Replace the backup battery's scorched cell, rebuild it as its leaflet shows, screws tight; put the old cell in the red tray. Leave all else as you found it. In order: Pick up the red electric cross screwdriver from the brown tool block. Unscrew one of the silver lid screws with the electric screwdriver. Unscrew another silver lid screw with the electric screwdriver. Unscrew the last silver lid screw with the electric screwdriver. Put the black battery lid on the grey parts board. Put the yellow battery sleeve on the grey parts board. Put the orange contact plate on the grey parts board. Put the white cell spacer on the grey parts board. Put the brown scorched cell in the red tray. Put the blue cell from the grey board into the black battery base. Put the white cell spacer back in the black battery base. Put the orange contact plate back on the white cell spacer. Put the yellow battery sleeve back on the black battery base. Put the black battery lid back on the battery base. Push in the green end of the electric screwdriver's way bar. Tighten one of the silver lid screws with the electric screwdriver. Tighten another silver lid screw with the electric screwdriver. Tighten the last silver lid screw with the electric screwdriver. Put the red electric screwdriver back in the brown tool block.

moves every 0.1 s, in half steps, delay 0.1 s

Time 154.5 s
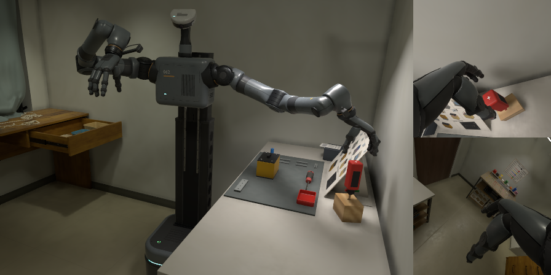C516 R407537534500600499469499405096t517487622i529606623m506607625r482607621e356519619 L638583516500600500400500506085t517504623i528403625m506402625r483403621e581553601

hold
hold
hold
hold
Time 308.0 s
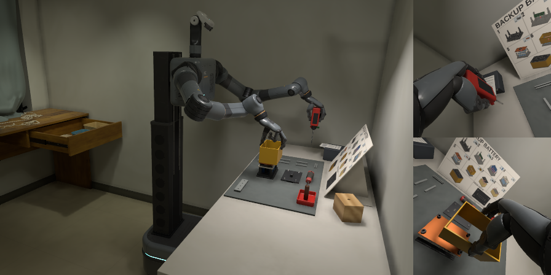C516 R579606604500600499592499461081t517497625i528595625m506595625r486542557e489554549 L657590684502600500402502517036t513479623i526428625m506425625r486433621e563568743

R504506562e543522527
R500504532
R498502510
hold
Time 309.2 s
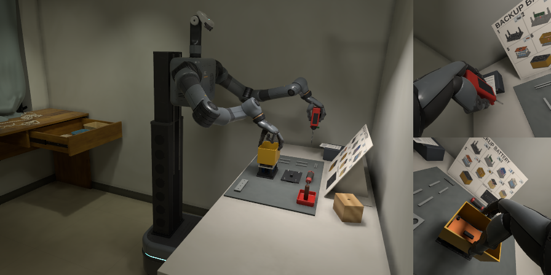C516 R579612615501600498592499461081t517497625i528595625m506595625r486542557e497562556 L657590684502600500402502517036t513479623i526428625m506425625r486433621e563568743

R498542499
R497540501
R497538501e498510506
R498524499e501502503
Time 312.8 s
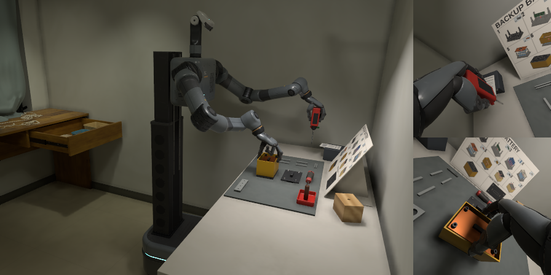C516 R580628615500600498592499461081t517497624i528594625m506594625r486543556e495567559 L657590684502600500402502517036t513479623i526428625m506425625r486433621e563568743

R499504502 Lt507468490m500513496
hold
hold
R500498500
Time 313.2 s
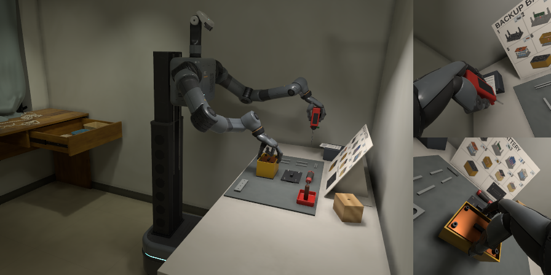C516 R580629615500600498592499461081t517497624i528594625m506594625r486543556e495567559 L657590684502600500402502517036t513479623i526428625m506426625r486433621e563568743

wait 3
R497500501t501516502i500490501m499490500
Rt500505501i500497500m500497500
R497502501t500499500i500501500m500501500
Rt500499500i500501500m500501500
Rt500499500i500502500m500502500
Rt500499499i500502500m500502500
Rt500496499i501505500m500506500r500499502
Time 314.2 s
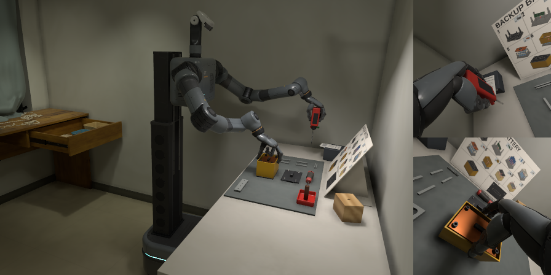C516 R580629615500600499592499461086t517494624i528597625m506597625r486543556e495567559 L657590684502600500402502517036t513479623i526428625m506426625r486433621e563568743

Rt500495499i500505500m500508500r500498506
Rm500505500r500497507
Rt500499500i500501500r500498506
Rr500499504
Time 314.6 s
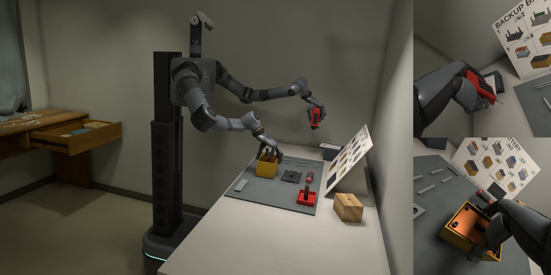C516 R579629615500600499592499461096t517490623i529603625m506604625r487541560e495567559 L657590684502600500402502517036t513479623i526428625m506426625r486433621e563568743

Rr500500503
R500496500
R500488500 Lt505468489
R498478499
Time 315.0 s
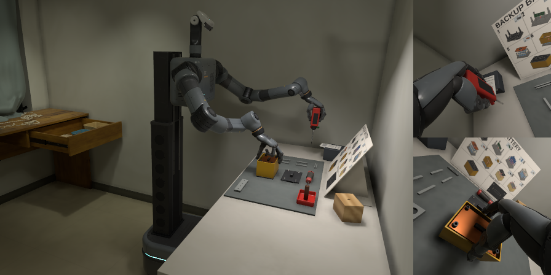C516 R579629615500600499592499461096t517490623i529603624m506604625r487540566e495567559 L657590684502600500402502517036t513479623i526428625m506426625r486433621e563568743

R498468499
R498464499
R500476500
hold
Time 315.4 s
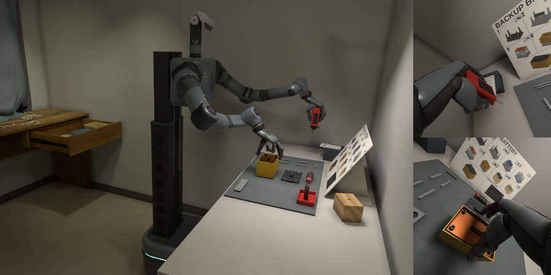C516 R579623615500600499592499461096t517490623i529603624m506604625r487540566e495566558 L657590684502600500402502517036t513479623i526428625m506425625r486433621e563568743

R500498500
hold
hold
R536500484t500506501i500496500m500497500
R572500468503500499500t500512501i499490500m500491500e532486506
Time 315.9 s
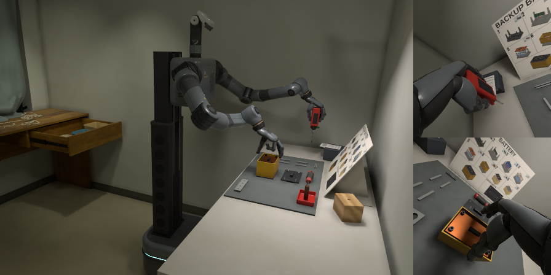C516 R580621615500600499592499461096t517490623i529603624m506604625r487540566e496565558 L657590684502600500402502517036t513479623i526428625m506425625r486433621e563568743

R588500461t500514501i499488500m500488500e539482509
R587500463t500511500i499489500m500488500e540488513
R580510465t500510500i499488500m500488500e540496520
R570528469502500501500t500511500i499488500m500488500e534502524
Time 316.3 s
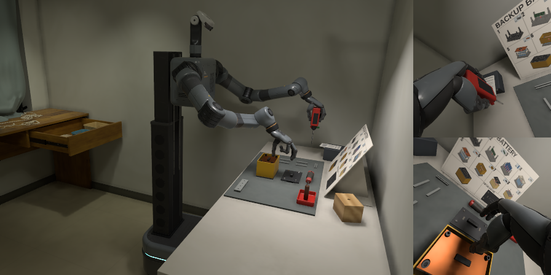C516 R597622608500600500592500461071t517504624i528590625m506592625r487540566e504562560 L657590684502600500402502517036t513479623i526428625m506425625r486433621e563568743

R544556481t500512500i499489500m500488500e520516525
R514574492t500510500i499490500m500488500e506528524
R499554497499500497500t500508500i500495500m500495500
R498520499t500502500i500496500m500495500
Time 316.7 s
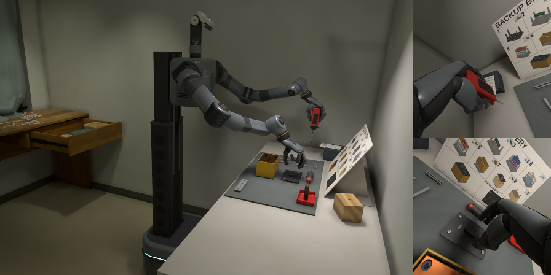C516 R608633603499600501592501461043t517517624i526576625m506577625r487540566e509565566 L657590684502600500402502517036t513479623i526428625m506425625r486433621e563568743

Rt500503500
R497502501t500503499i500496499m500496499
Rt500502500i500499500m500499500
hold
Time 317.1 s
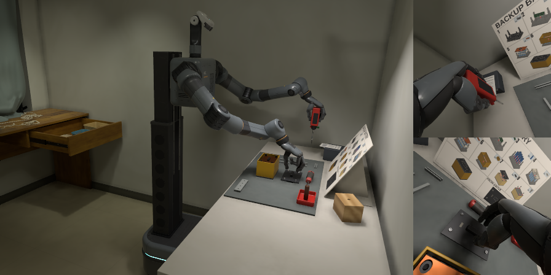C516 R607635603500600500592500461034t517521624i526572625m506572625r487540566e509567566 L657590684502600500402502517036t513479623i526428625m506425625r486433621e563568743

Rt500499500
hold
R498500499
R500514500500502500500
R501528498
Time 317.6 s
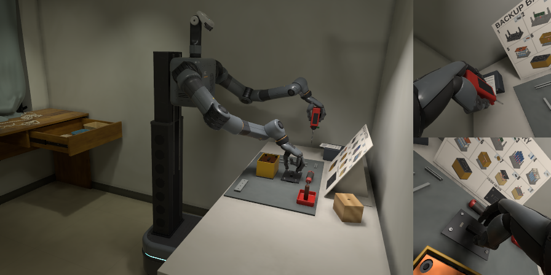C516 R608636603500600500592500461034t517521624i526572625m506572625r487540566e509567566 L657590684502600500402502517036t513479623i526428625m506425625r486433621e563568743

R500534500
R500530500
R499516502
R498504499
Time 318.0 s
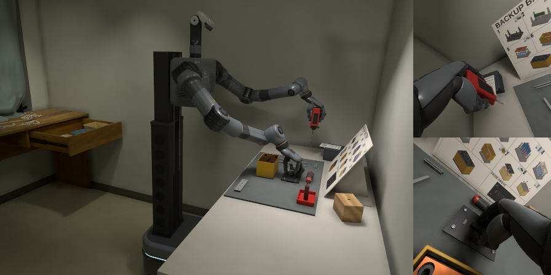C516 R608642603500600500592500460034t517521624i526572625m506572625r487540566e509570569 L657590684502600500402502517036t513479623i526428625m506425625r486433621e563568743

hold
hold
Rt500505500i499494500m500495500
hold
Rt500505500i499494500m500495500
